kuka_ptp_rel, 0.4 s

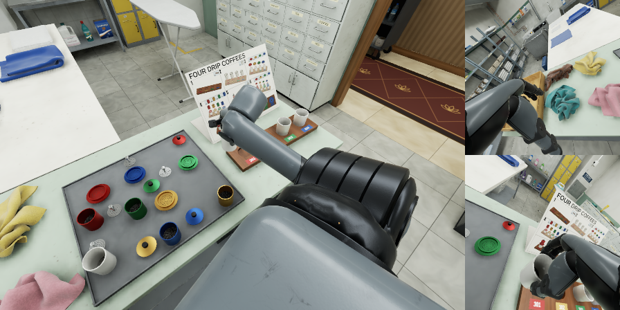R joints -21 35 12 136 16 -86 43, 409 -440 171, 0 1 -100, 82 -57 0, 50, tips 16 14 124, 27 81 124, 6 80 124, -13 42 57. L joints -13 64 40 131 67 -94 28, 429 465 364, 0 0 -100, -98 -19 0, 96, tips 17 13 122, 29 -106 123, 6 -107 125, -18 -107 121. Torso joints 770. Base. Head -52 50. Camera 97 -60 659, 39 -50 -77, -79 -62 0

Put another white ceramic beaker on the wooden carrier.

R: PTP_REL {A1 -3.75, A2 -0.57, A3 10.82, A4 -8.93, A5 6.11, A6 7.82, A7 -6.53}
R: GRIP(34.7)
R: SET_thumb({thumb_x 1.3, thumb_y 0.7, thumb_z 0.8})
R: SET_ring({ring_x -0.2, ring_y 1.4, ring_z -0.2})
L: PTP_REL {A1 0.02, A2 0.01, A3 0.09, A4 0.02, A5 0.06, A6 -0.08, A7 0.00}
